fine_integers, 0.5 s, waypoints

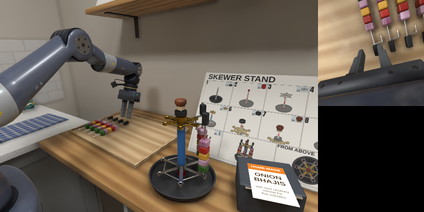R 613 153 977, -34 -1 -94, 0 100 -1, 32. Base. Camera 103 -505 1272, 72 63 -30, 64 -76 -5
61295,15347,97717,17,-27923,138,3161,0,0,0

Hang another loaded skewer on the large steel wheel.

61639,16369,96881,14,-27977,73,3161,13,17,3
